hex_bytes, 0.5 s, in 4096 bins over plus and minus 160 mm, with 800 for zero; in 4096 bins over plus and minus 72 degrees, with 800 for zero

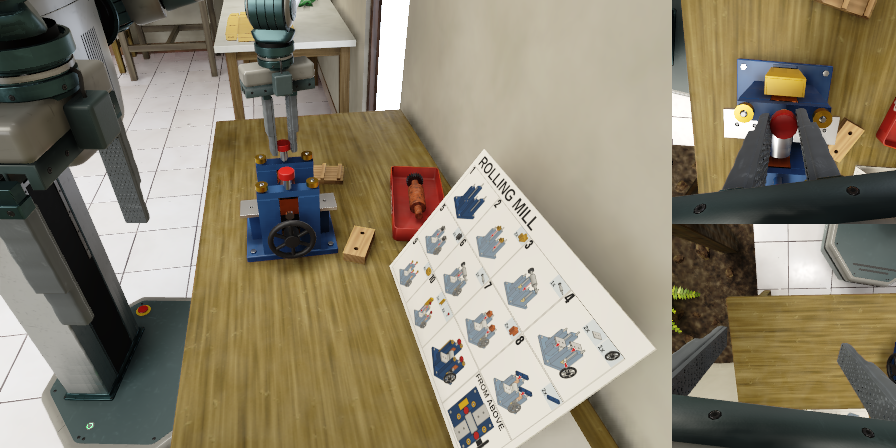R -220 286 315, 0 100 0, 2 0 100, 128. L -107 427 795, 0 100 0, 93 0 37, 29. Base. Camera 1424, 0 62 79, 100 0 0

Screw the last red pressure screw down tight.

8008008008008008000007F68058028037F8EA7D0B800800800
